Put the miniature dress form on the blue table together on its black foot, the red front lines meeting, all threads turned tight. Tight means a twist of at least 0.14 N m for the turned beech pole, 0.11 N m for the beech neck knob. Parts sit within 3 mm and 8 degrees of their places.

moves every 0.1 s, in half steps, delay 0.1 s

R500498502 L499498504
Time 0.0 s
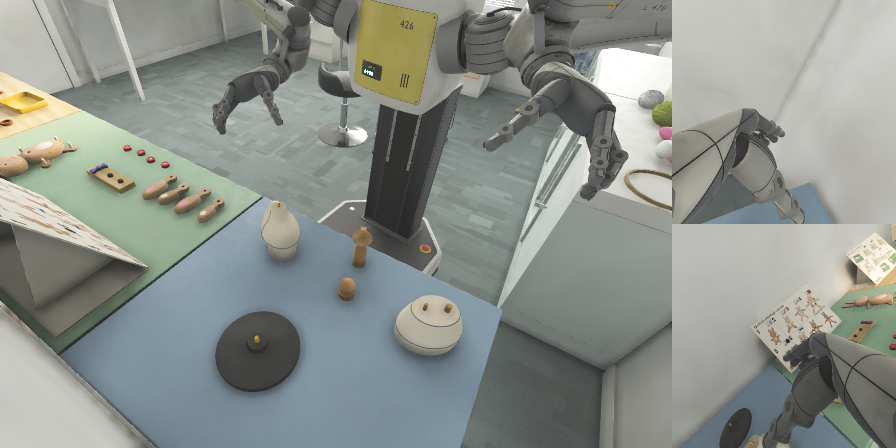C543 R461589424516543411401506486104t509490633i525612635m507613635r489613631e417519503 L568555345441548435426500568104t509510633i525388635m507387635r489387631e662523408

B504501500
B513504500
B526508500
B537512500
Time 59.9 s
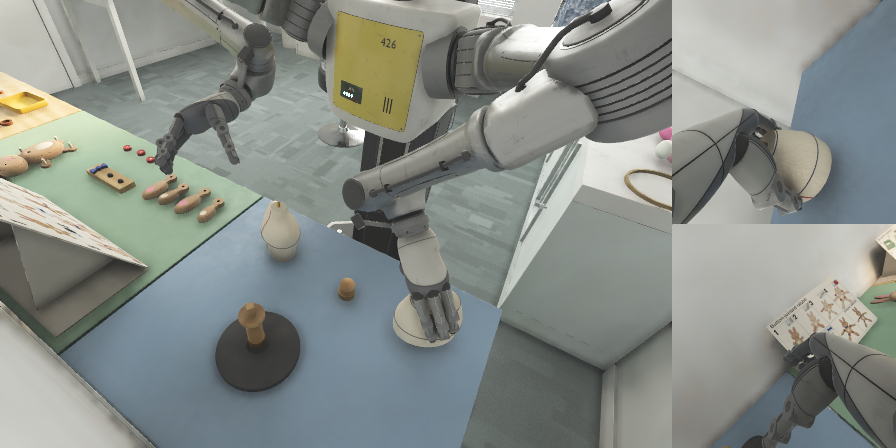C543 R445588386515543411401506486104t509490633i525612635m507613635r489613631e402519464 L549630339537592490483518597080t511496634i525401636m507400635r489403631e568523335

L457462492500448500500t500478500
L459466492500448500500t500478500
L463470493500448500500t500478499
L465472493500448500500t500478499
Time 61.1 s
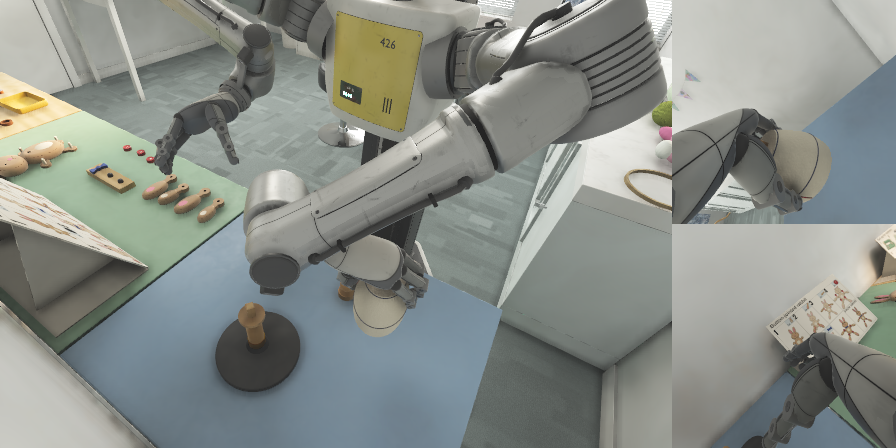C543 R445589386515543411401507486104t509490633i525612635m507613635r489613631e402519464 L524613336523593530404517520080t511496634i525401636m507400635r489403631e559527335

L472482497500448500500t500479499
L472482495500448502500t500479499
L472482495500448502500t500479499
L472482497500448500500t500479499e501516496
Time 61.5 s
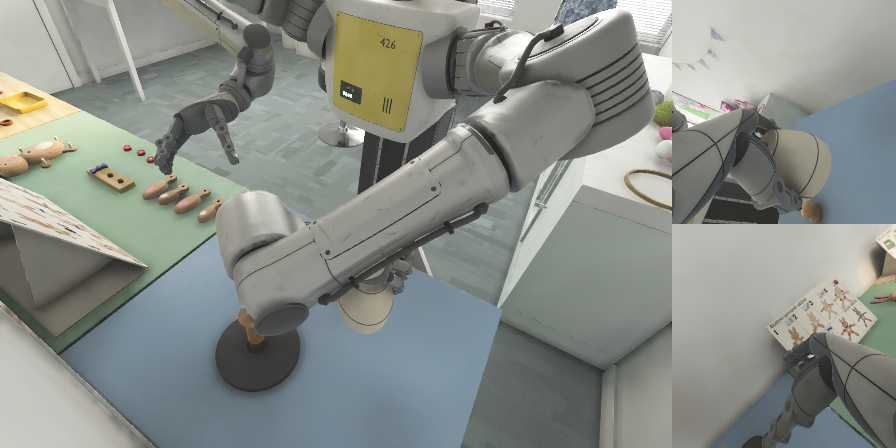C543 R445589386515543411401507486104t509490633i525612635m507613635r489613631e402519464 L517610335510593537403517482080t511496634i525401636m507400635r489403631e560531334

L472482497502448500500t500479499e501514496
L472482497500448502500t499479499e507512496
L472482497500448502500t499479499e512512495
L471482499500448502500t499479499e514514493
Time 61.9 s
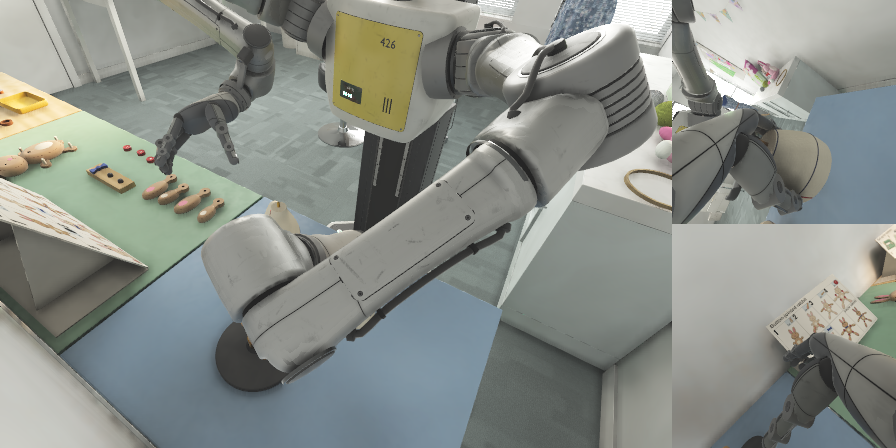C543 R445589386515543411401507486104t509490633i525612635m507613635r489613631e402519464 L510606334495593537418517446080t511496634i525401636m507400635r489403631e562533333

L470482497500448502500t499479499e517508496
L469482499500448502500t499479499e519504496
L469482499500448502500t499479499e522506495
L467484498501448502500t499479499e525502498
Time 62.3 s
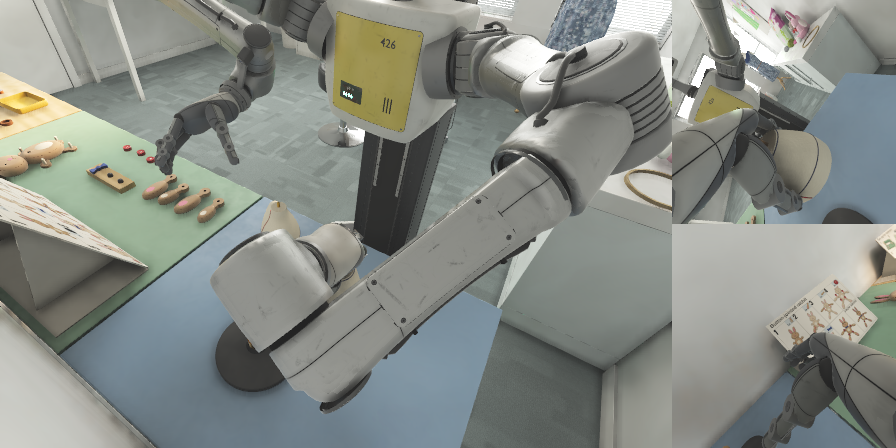C543 R445589386515543411401507486104t509490633i525612635m507613635r489613631e402519464 L502602332479593531448517416080t511496634i525401636m507400635r489403631e567533332

L465484500501448502500t499479499
L463482499500448502500t499479499
L461482501500448502500t499479499
L459484500500446502500t499479499
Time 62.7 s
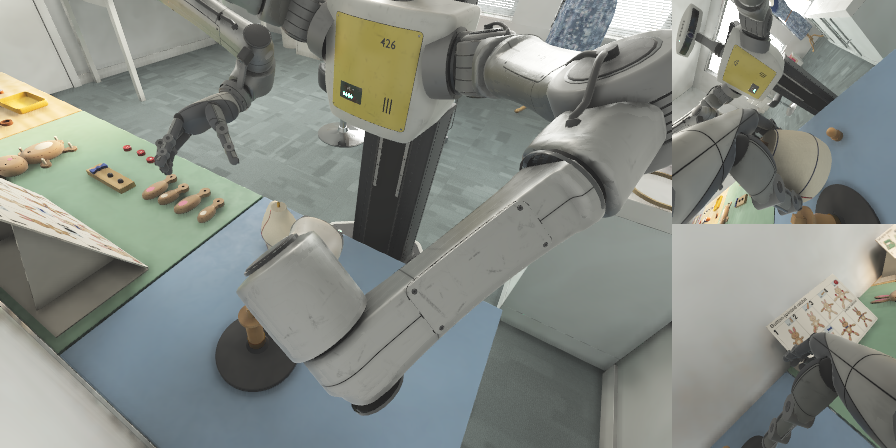C543 R445589386515543411401507486104t509490633i525612635m507613635r489613631e402519464 L494600331470593523480517404080t511496634i525401636m507400635r489403631e573532332

L455486499500446502500t499479499
L451486498500448502500t499479499
L447494499500450502500t499479499
L447504499500456502500t499479499
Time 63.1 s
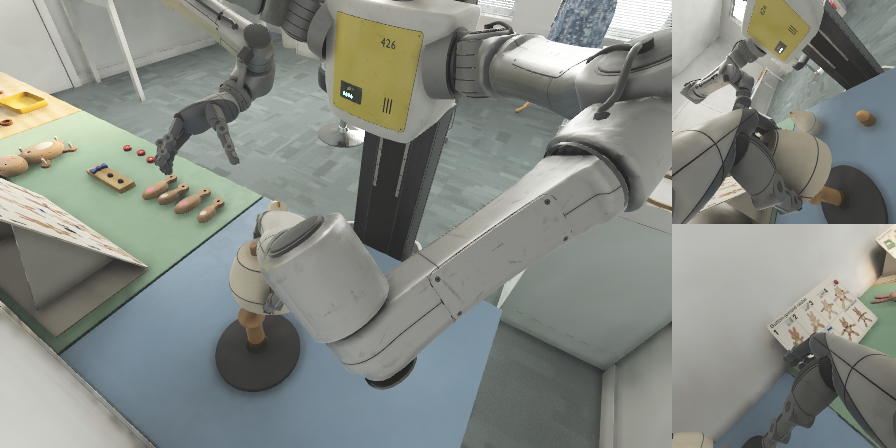C543 R445589386515543411401507486104t509490633i525612635m507613635r489613631e402519464 L483598330464593509519517403080t511496634i525401636m507400635r489403631e578530332

L465518502497470503500t499479499e497508497
L485528503497482503500t499479499e497508497
L497520503t499479499e499510498
L501508504t499479499
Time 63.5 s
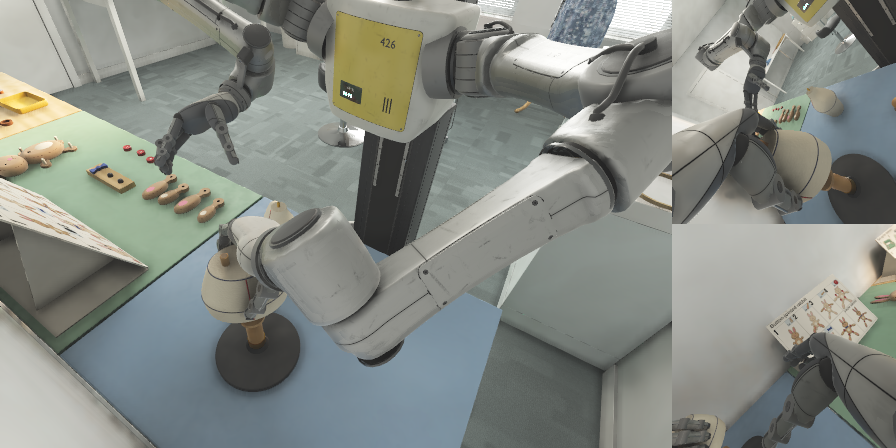C543 R445589386515543411401507486104t509490633i525612635m507613635r489613631e402519464 L477602329462593501538517409080t511496634i525401636m507400635r489403631e578531332

Lt499479499
Lt499479499
L501496502500500500500t499479499
Lt499479499
L500500502t499479499r501504500
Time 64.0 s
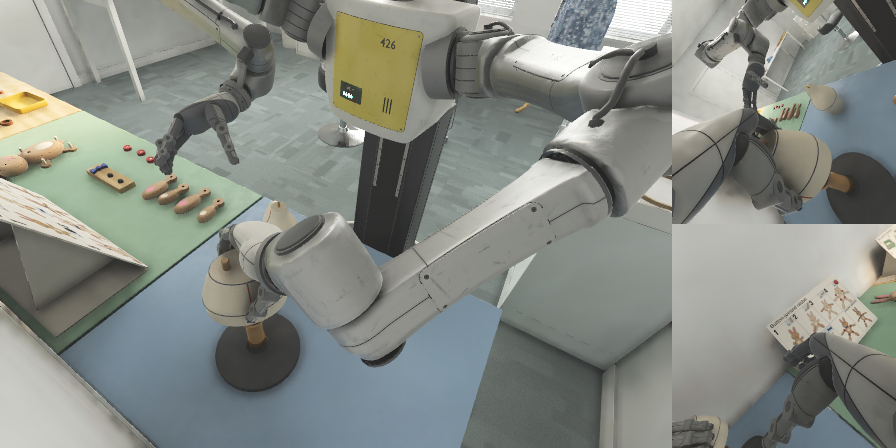C543 R445589386515543411401507486104t509490633i525612635m507613635r489613631e402519464 L477603329462592501538517409080t511496634i525401636m507400635r489403631e578532332

L500504502499498498500t498479499
L500506502t498479499
L500508502t498478499
L502508500t498478499
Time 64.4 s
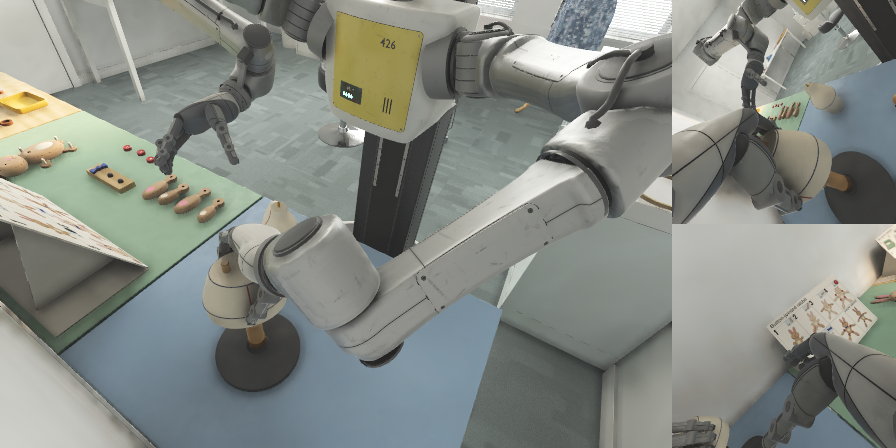C543 R445589386515543411401507486104t509490633i525612635m507613635r489613631e402519464 L477605329463593501539516409080t511496634i525401636m507400635r490403631e578532332

L502508500t498479499
L501508502t498479499
L501508504t498479499r500504500
L501508502t498478499
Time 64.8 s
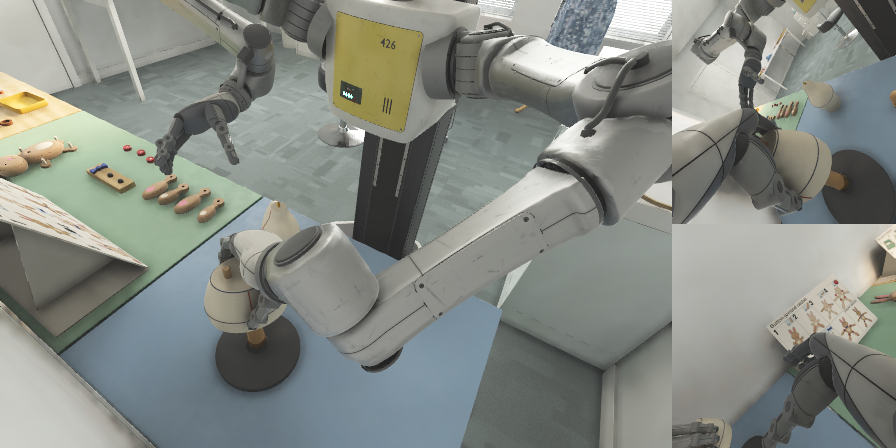C543 R445589386515543411401507486104t509490633i525612635m507613635r489613631e402519464 L477607329463593501539516409080t511496634i525401636m507400635r490403631e578534332

L501508502t498478499
L500508502t498478499
L500506502t498479499
L501506502t498479499
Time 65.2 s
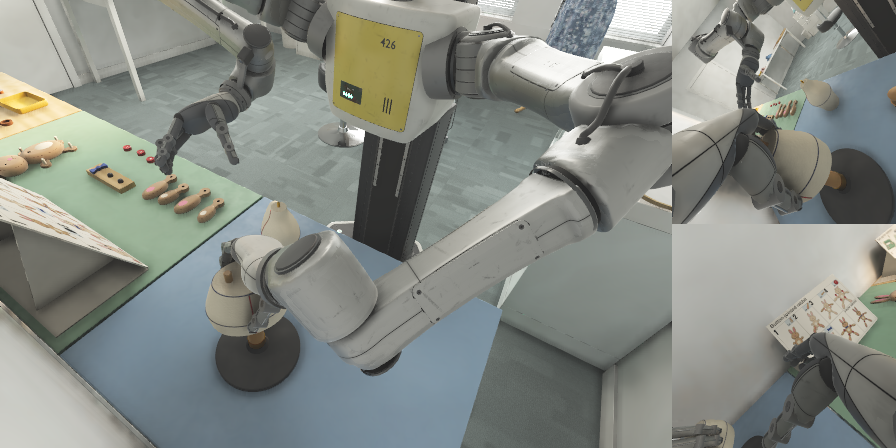C543 R445589386515543411401507486104t509490633i525612635m507613635r489613631e402519464 L477609329463593501539516409080t511496634i525401636m507400635r489403631e577535331

L501508502t498478499
L501508504t498478499
L500508502t498478499
L501506502t498479499
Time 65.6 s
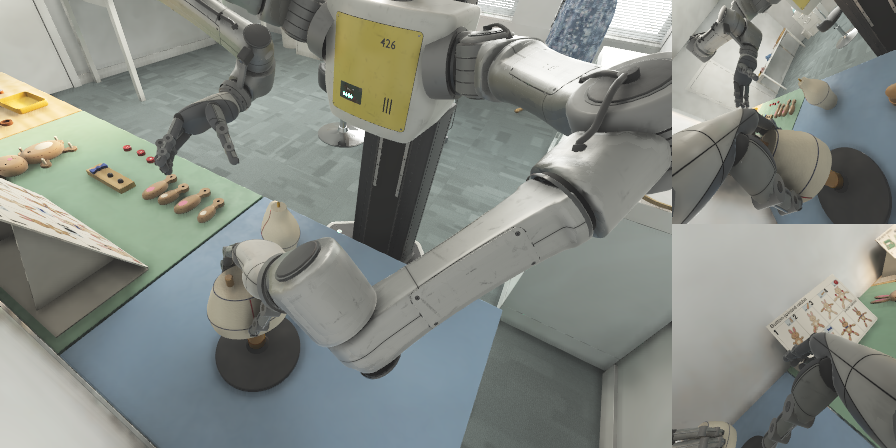C543 R445589386515543411401507486104t509490633i525612635m507613635r489613631e402519464 L477612329463593501539516409080t511496634i525401636m507400635r489403631e577536331

L501502502t498479499
Lt498478499
Lt498478499
Lt498478499
Lt499486500i499507500m500504500r500503500
Lt500497500i500502500m500501500r500501500
Lt500501500i500499500m500499500r500499500
hold
Lt500501500i500499500m500499500r500499500
Li500499500m500499500r500499500
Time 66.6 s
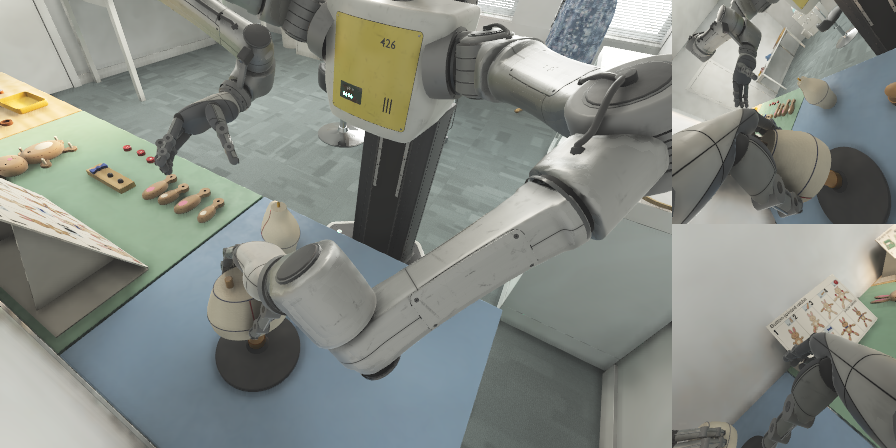C543 R445589386515543411401507486104t509490633i525612635m507613635r489613631e402519464 L477612329463593501539516409084t511499634i525398636m507398635r489402631e577537331

Lt499503500i500496500m500496500r500496500
Lt499509500i500493500m500493500r500490500
Lt498510499i500492500m500491500r500490500
Li500494499r500491500
Lr500495500
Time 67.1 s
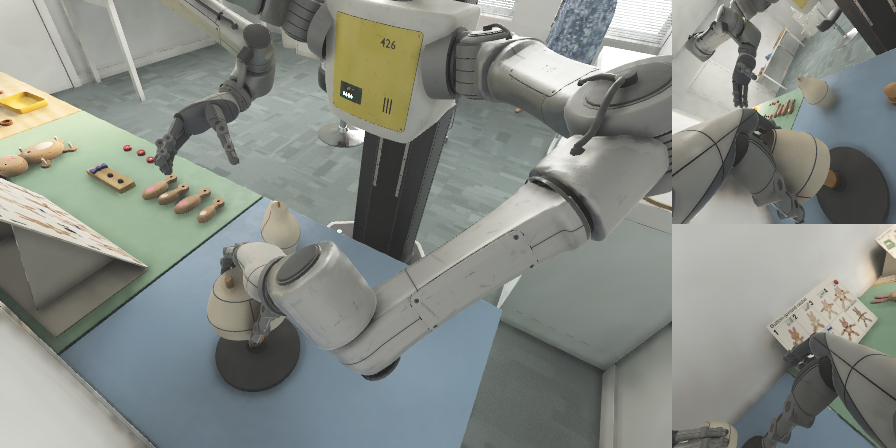C543 R445589386515543411401507486104t509490633i525612635m507613635r489613631e402519464 L477612329463593501539516409103t509508633i525389635m507389635r489391631e577537331

L500496502t500501500i500499500
L505482503
L514464503
L524442502500498498500
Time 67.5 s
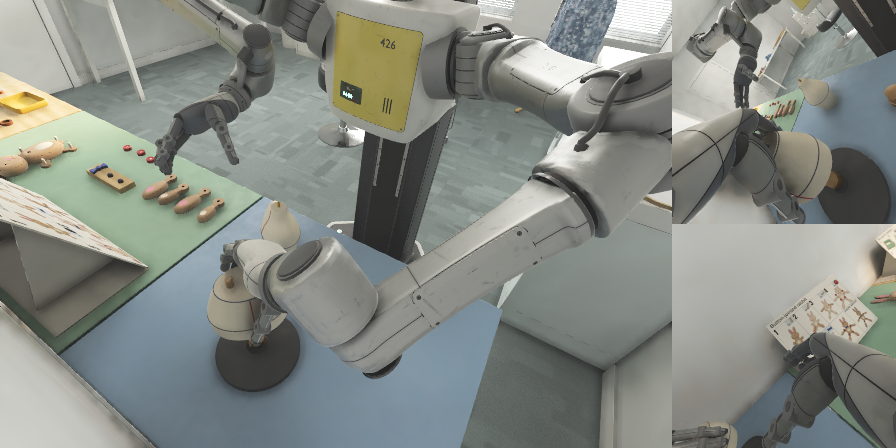C543 R445589386515543411401507486104t509490633i525612635m507613635r489613631e402519464 L478609329463593500539516409104t509509633i525388635m507389635r489388631e579535331

L535426500499496498500
L558424498491488494500
L582430493484478490500e579430531
L597440489479472487500
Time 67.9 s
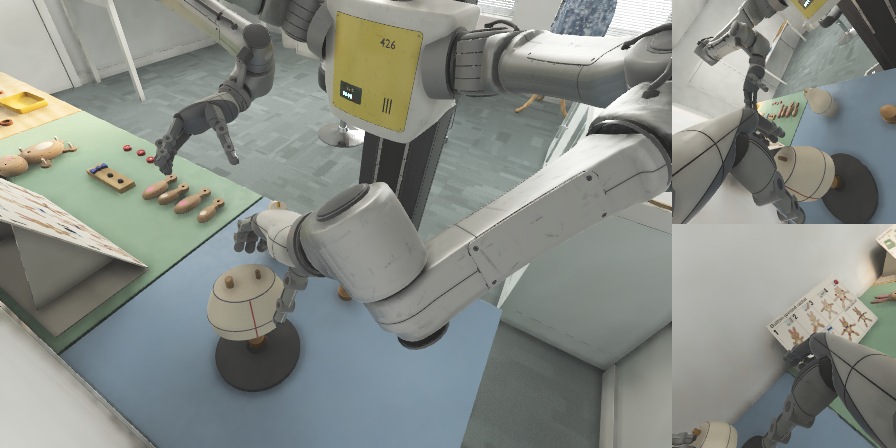C543 R445589386516543411401507486104t509490633i525612635m507613635r489613631e402519464 L490594327467594491548508413104t509509633i525388635m507389635r489388631e593522336

L604452486476470488500
L598464485478472490500e594476543
L588472484481476491500e581492538
L571482488487484493500e561504527
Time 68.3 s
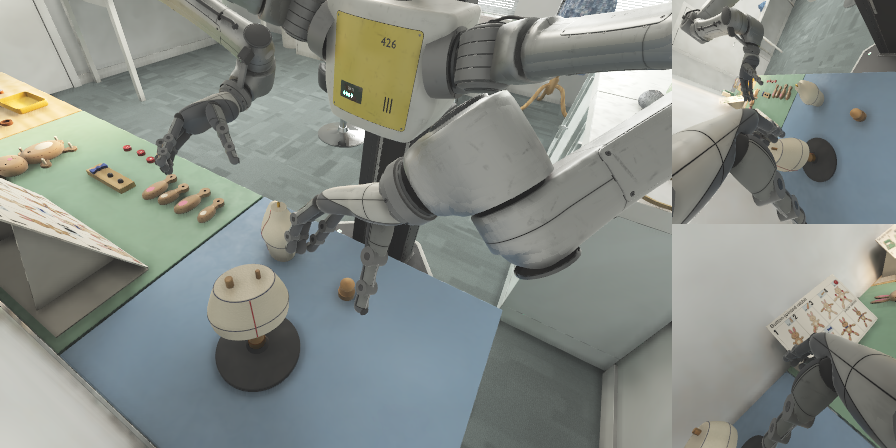C543 R446589386515543411401507486104t509490633i525612635m507613635r489613631e402519464 L512586323477592469565491425104t509509633i525388635m507388635r489388631e614515346

L551488492491490496500e545508519
L530494495e521508507
hold
hold
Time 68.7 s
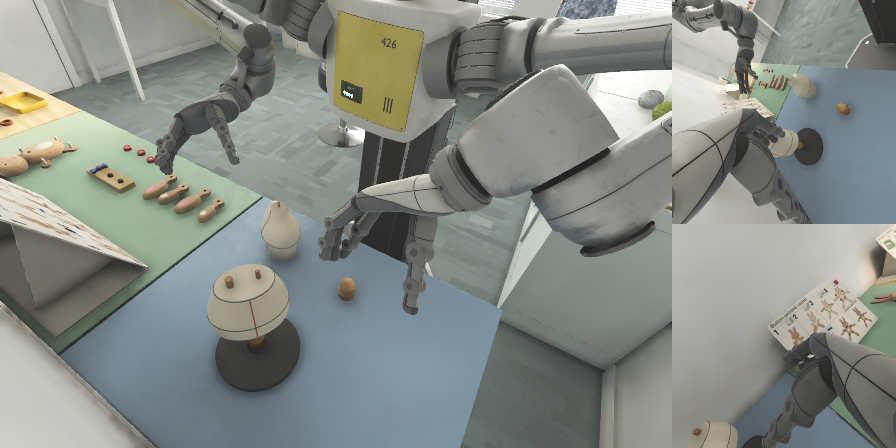C543 R446588386515543411401506486104t509490633i525612635m507613635r489613631e402519464 L519584321480591465568487428104t509509633i525388635m507388635r489388631e621517349

hold
hold
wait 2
L499494504
hold
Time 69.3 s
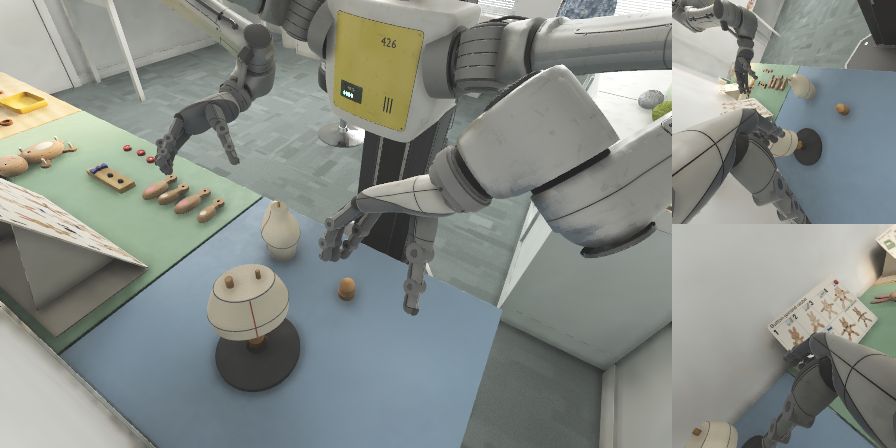C543 R446589386515543411401506486104t509490633i525612635m507613635r489613631e402519464 L519584321480592465568487428104t509509633i525388635m507388635r489388631e621516349

hold
hold
hold
R508504500504498501500
R525512498510496502500e515492471
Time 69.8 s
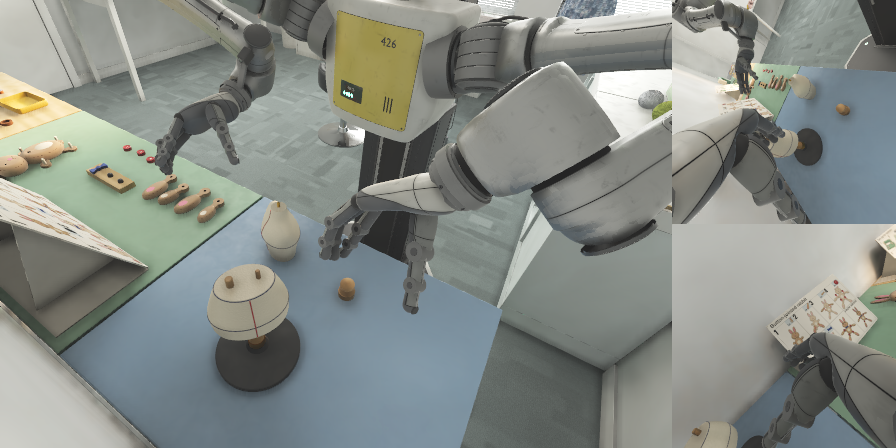C543 R446589386515544411401506486104t509490633i525612635m507613635r489613631e402519463 L519584321480591465568487428104t509509633i525388635m507388635r489388631e621516349

R544522496517492504500e533484448
R559530494525490508500e550476428 L501498502
R571538497532488514500e569470412
R579544507535486517500e587466404
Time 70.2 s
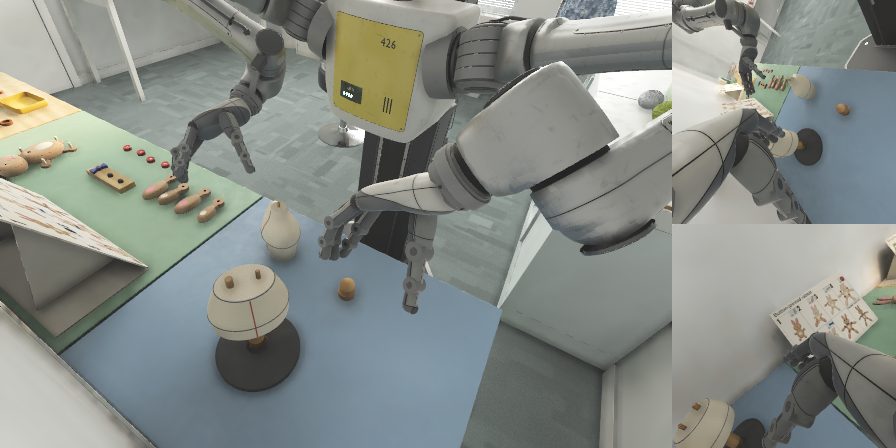C543 R458596384518560422402503480104t509490633i525612635m507613635r489613631e413514448 L519584321481591465568487428104t509509633i525388635m507388635r489388631e621517349

R579546515538488520500e602464403
R572546524539488524500e614466410
R564544532541490526500e622470420
R553540535537494527500e622476431
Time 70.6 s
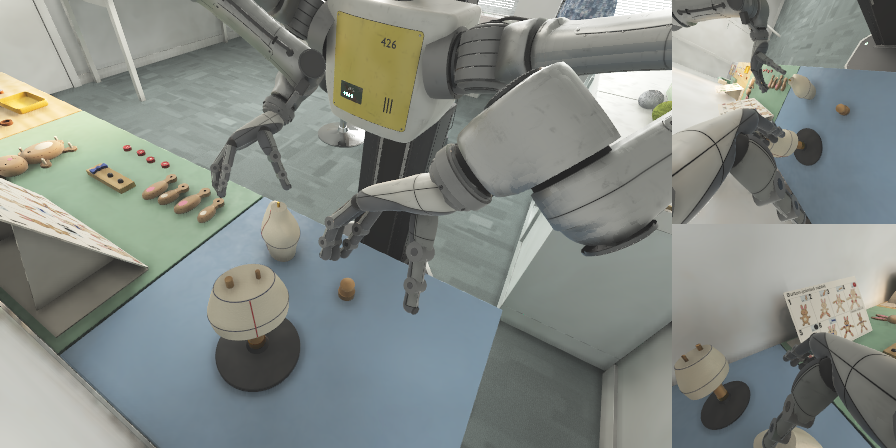C543 R472606389513579441404495472104t509490633i525612635m506613635r489613631e437507428 L519584321481592465568487428104t509509633i525388635m507388635r489388631e621517349

R541532537531496526500e614482445
R529526534525496525500e598488460
R518518527520498519500e574494475 L499498504
R510512519514500512500e546496487
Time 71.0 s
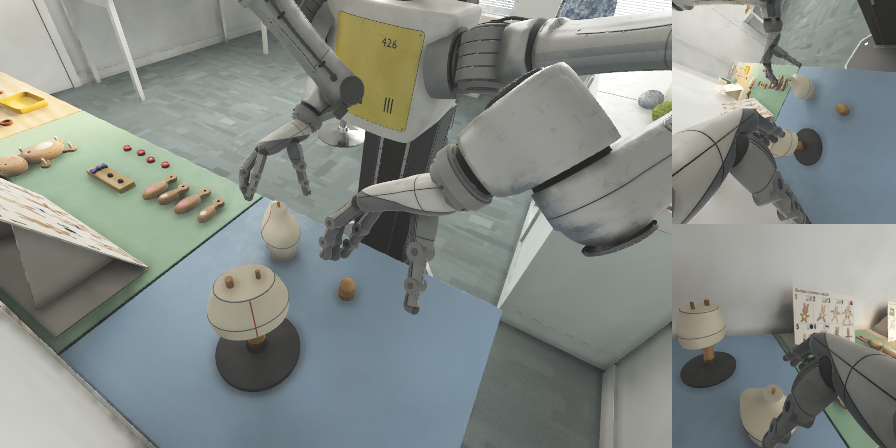C543 R480614396499591459407484467104t509490633i525612635m507613635r489613631e459505418 L519584321480592465568487428104t509509633i525388635m507388635r489388631e621516349

R505504512507500506500
hold
hold
R500500502
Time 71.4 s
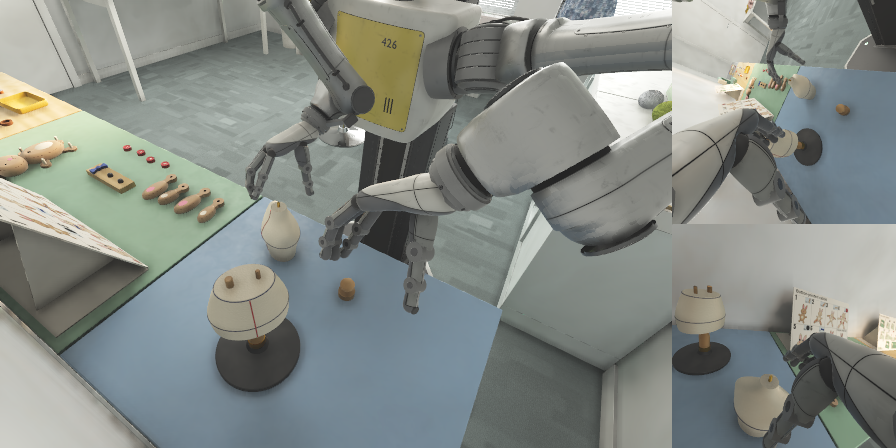C543 R481615398495593463408481466104t509490633i525612635m507613635r489613631e462504418 L519584321480592465568487428104t509509633i525388635m507388635r489388631e621516349

hold
hold
hold
R499496504
hold
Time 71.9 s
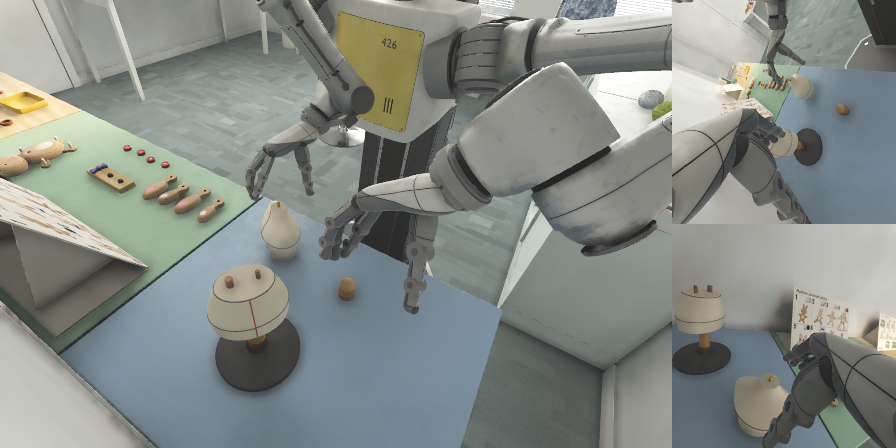C543 R480615398495593463408482466104t509490633i525612635m507613635r489613631e462504418 L519584321480592465568487428104t509509633i525388635m507388635r489388631e621516349

R501498504
hold
hold
R497518495t500501500i500499500m500498500r500498500
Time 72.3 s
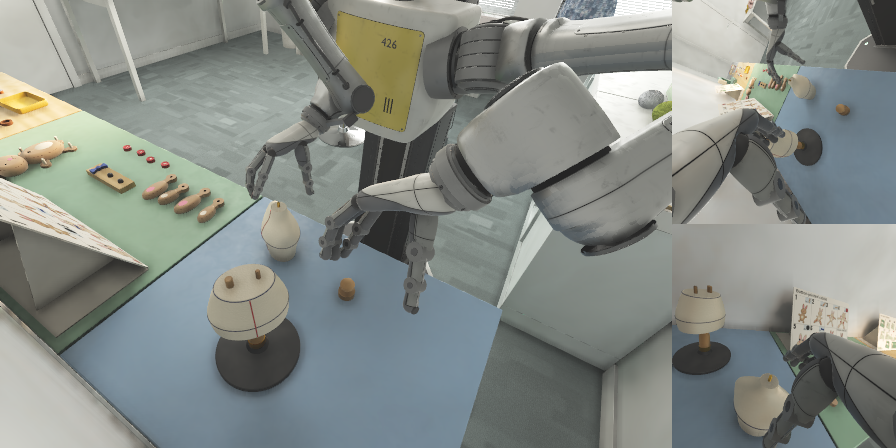C543 R481615398495593463408482466104t509490633i525612635m507613635r489613631e462504418 L519584321480592465568487428104t509509633i525388635m507388635r489388631e621516349

R497538487t500504501i500498501m500499500
R497558479t500510502i500495501m500496500
R496568474t500500501i500499500m500499500
R495560476498498500500t500498500i500501500
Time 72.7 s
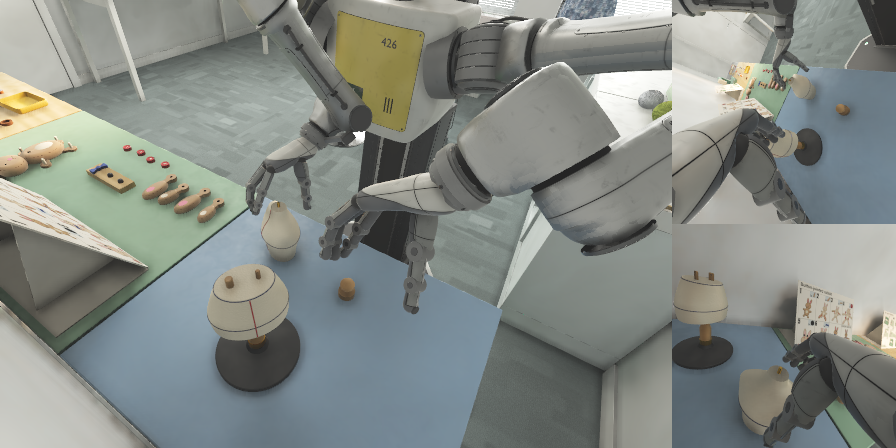C543 R480626394495593464408482466097t510496635i525608636m506610635r489611631e463515412 L519584321480591465568487428104t509509633i525388635m507388635r489388631e621516349

R497546485e490550483
R499524494t500499500e488534491
hold
R500498502
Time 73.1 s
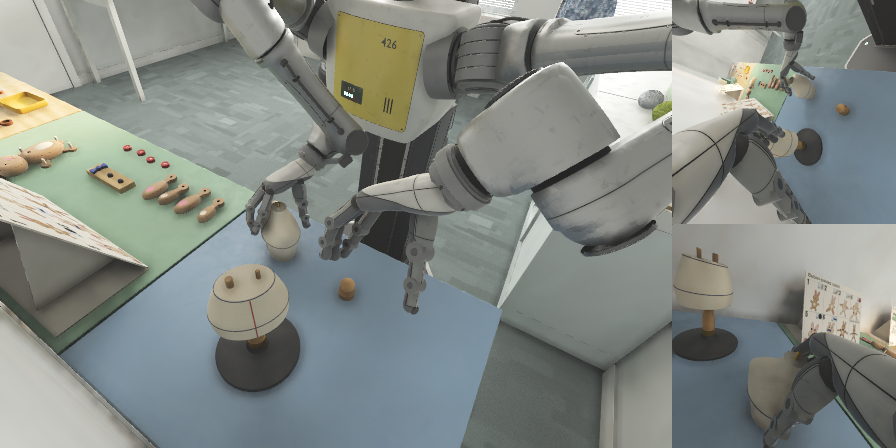C543 R480633391495593463408482466102t509492634i525611635m506610635r489611631e461522410 L519584321480591465568487428104t509509633i525388635m507388635r489388631e621516349

hold
Rm500498500r500498500
R500500502500502500500t501504500i500496500m500495500r500495500
R500502500t501507500i500493500m500492500r500492500
Rt502509500i500491500m500490500r500490500
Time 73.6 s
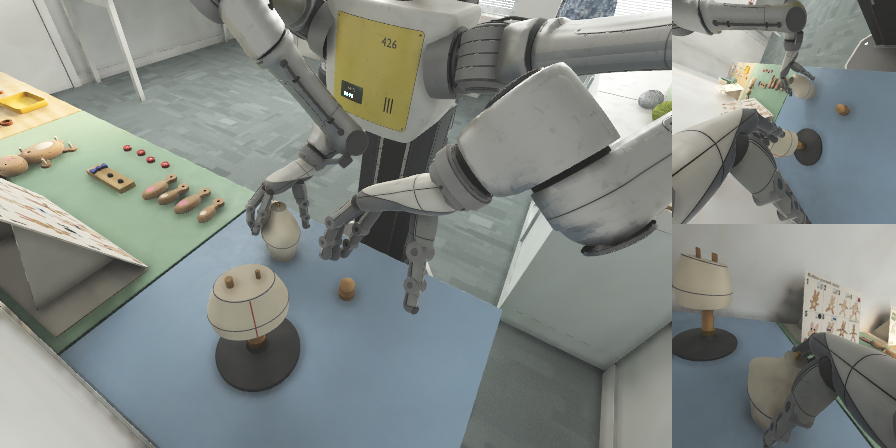C543 R480633391495593463408482467094t510496634i525606636m506606635r489606631e461523410 L519584321480592465568487428104t509509633i525388635m507388635r489388631e621516349

Rt502510500i500491500m500489500r500489500
Rt502510500i500490500m500489500r500489500
Rt502511500i500489500m500489500r500489500
Rt500501500i500496500m500499500r500497500
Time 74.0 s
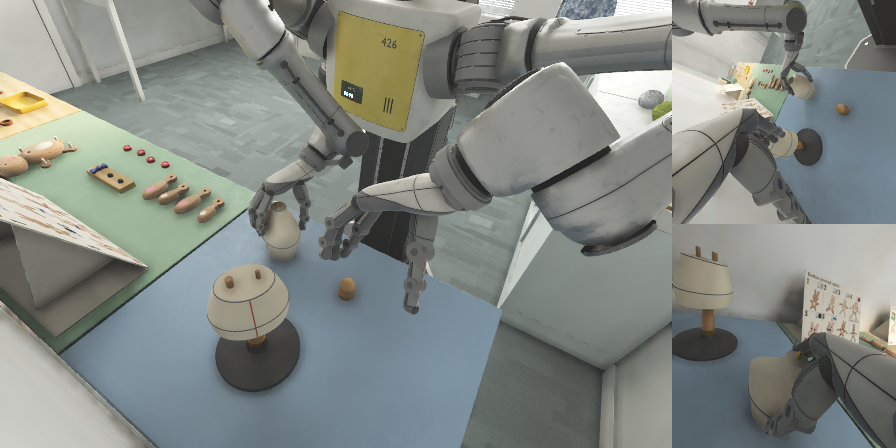C543 R480633391495593463408482467076t511503634i525595636m506596636r489594631e461523410 L519584321480592465568487428104t509509633i525388635m507388635r489388631e621516349

Rt500510501i499500500m500499500
Rt501520500i499497500m500497499r500499500
Rt502526499i499492500m500494499r500498500
Rt501523499m500493499
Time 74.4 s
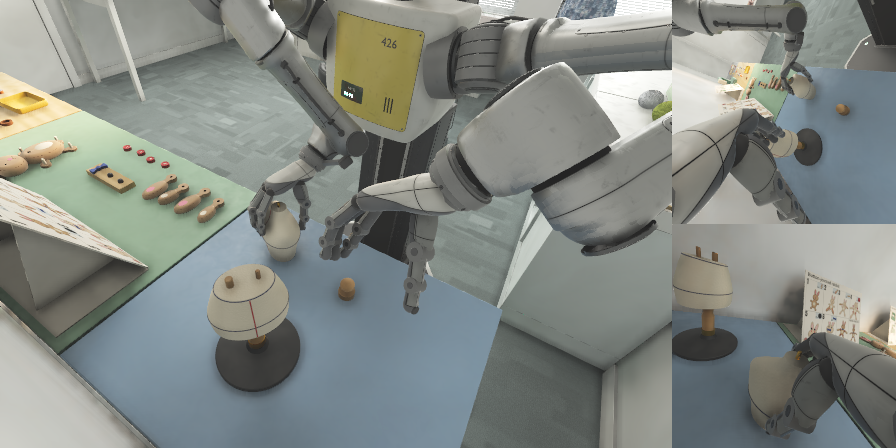C543 R480633391495593463408482466075t511505634i524596636m506597635r489595631e461523410 L519584321480591465568487428104t509509633i525388635m507388635r489388631e621516349

Rt501523498i500489500m500491499
Rt501523498
Rt501523498
R500494502t501523499
R500478502500498500500t501523499
R500456502500494500500t501523499
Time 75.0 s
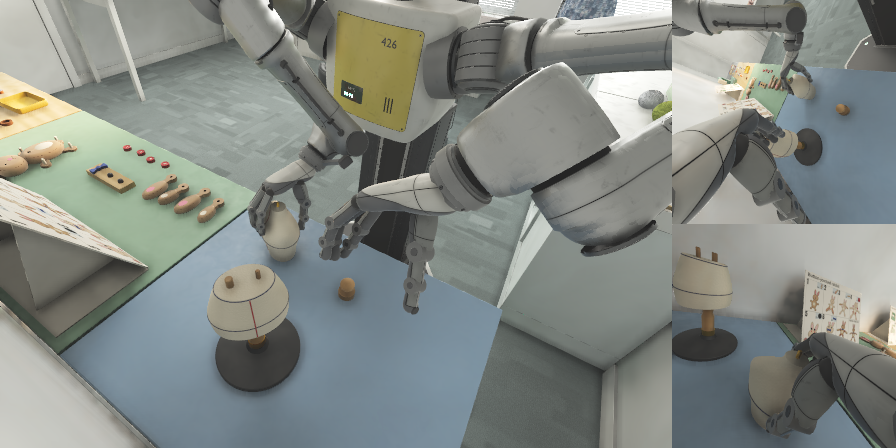C543 R480632391495593463408482466075t511505634i525596636m506597635r489595631e461521410 L519584321480592465568487428104t509509633i525388635m507388635r489388631e621516349

R499430498500484500500t500523499
R496410491500472500500t500523499
R495402478500460500500t500523499
R495402468500454500500t500523499e454394590
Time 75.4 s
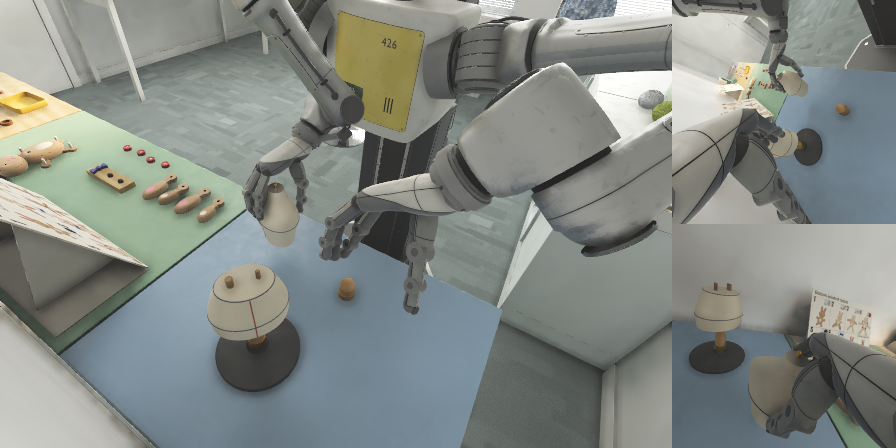C543 R479615388502593463416482449075t511505634i525596636m507597635r489595631e455502421 L519584321480592465568487428104t509509633i525388635m507388635r489388631e621516349

R493408459500450500500t500523499e452408597
R495418453498450500500t500523498e448426596
R493426451499450498500t500523498e450446589
R492432447500448498500t500523498e458458578
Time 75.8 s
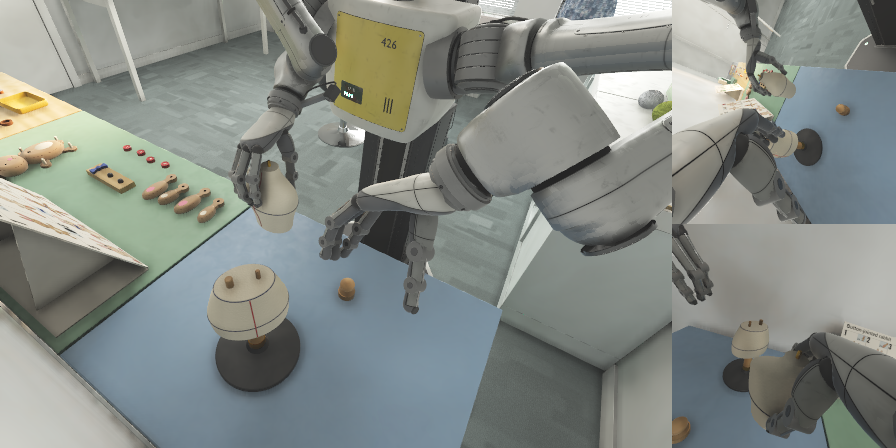C543 R479597378516593467441482422075t511506634i525596636m507597635r489595631e445485442 L519584321480592465568487428104t509509633i525388635m507388635r489388631e621517349

R491436444500448500500t500523499e470468565
R491440442498450500500t500523499e489478545
R493442437498450500500t500523499
R494444433498450500500t500523499
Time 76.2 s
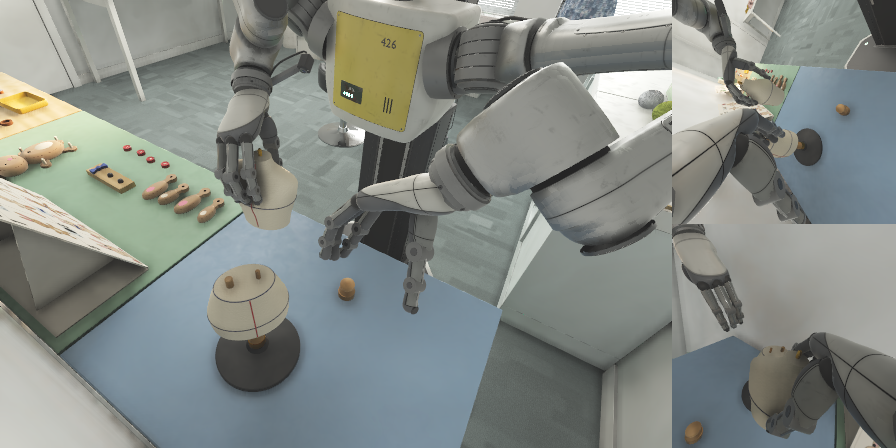C543 R478585365527593475475482405075t511505634i525596636m507597635r489595631e443479452 L519584321480591465568487428104t509509633i525388635m507388635r489388631e621517349

R493448428499450498500t500523499
R492450424499450498500t500523499
R490454413498450500500t500523499
R490460407498452500500t500523498
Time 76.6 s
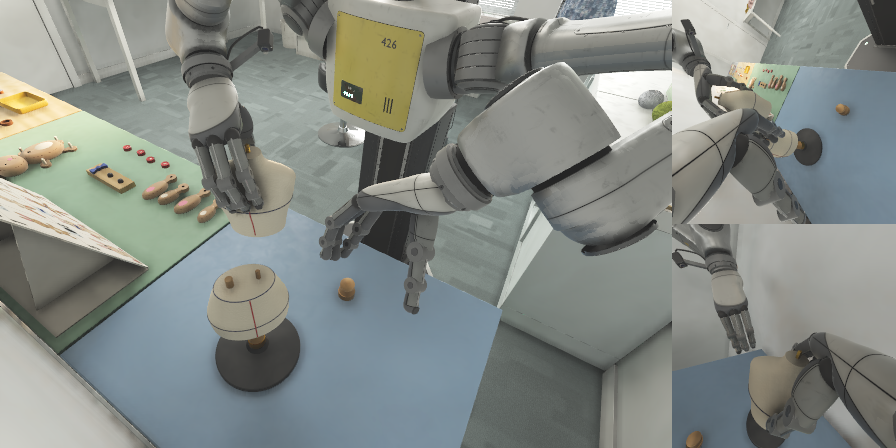C543 R477574348535593487512482402075t511505634i525596636m507597635r489595631e451479446 L519584321480591465568487428104t509509633i525388635m507388635r489388631e621516349

R490478405500458500500t500523498
R493496412498466500500t500523498
R495518443498478500500t500523499
R497532477499490498500t500522499e495548460
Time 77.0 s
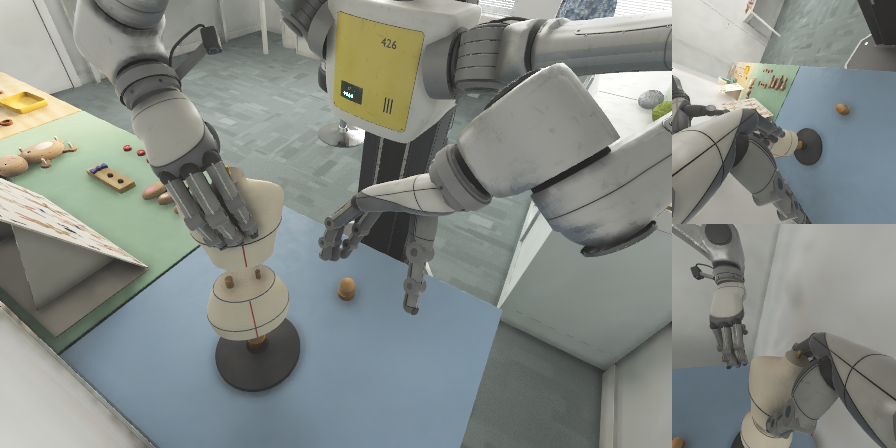C543 R476573331536593498538483409075t511506634i525596636m507597635r489595631e451492431 L519584321480592465568487428104t509509633i525388635m507388635r489388631e621516349

R501524496t499522499e499528477
Rt499523499
Rt499523499
Rt499523499
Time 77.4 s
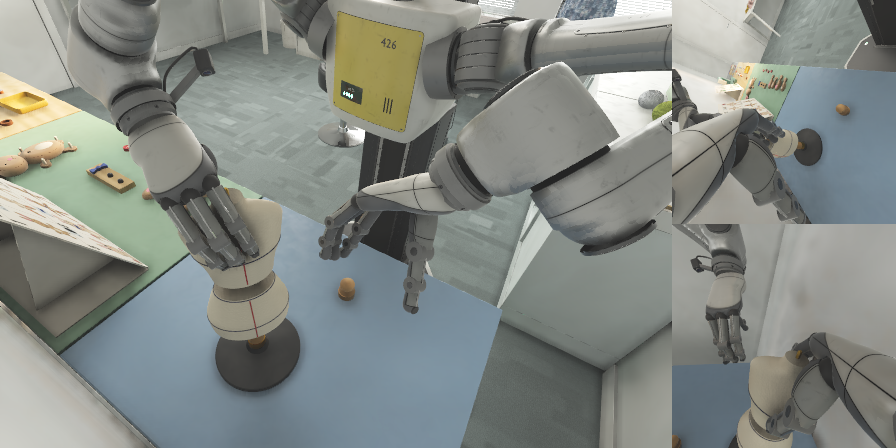C543 R476577330537593498539482409075t511505634i525595636m507597635r489595631e451495429 L519584321480591465568487428104t509509633i525388635m507388635r489388631e621516349

R499498504498500501500t499523498
R499502504t499523498
R499506504496502501500t499523498
R499508504t499523499
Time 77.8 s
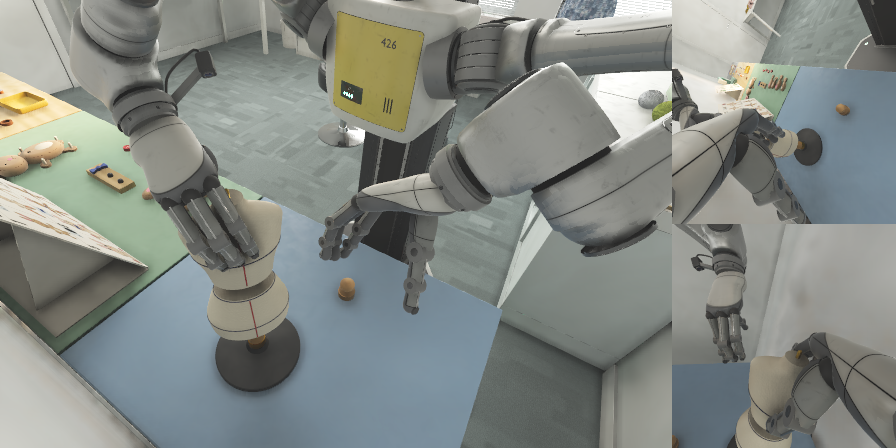C543 R476578330536593495538481410075t511505634i525596636m507597635r489595631e451495429 L519584321480592465568487428104t509509633i525388635m507388635r489388631e621516349

R499508504t499523499
R500508502t499523499
R500508502t499523499
R499508504t499523498
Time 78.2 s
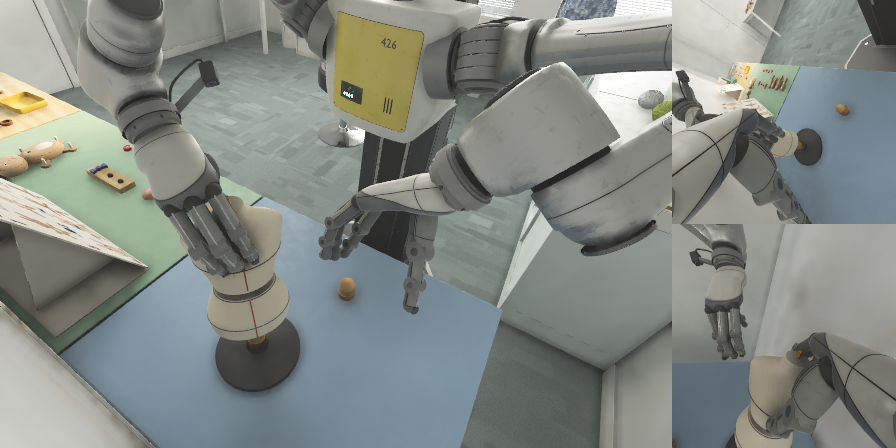C543 R476580330537593495538481410075t511505634i525595636m507597635r489595631e450496428 L519584321480592465568487428104t509509633i525388635m507388635r489388631e621516349

R499508504t499523498
R499506504t499523498
R500506502t499523499
R499508504t499523499r501496500
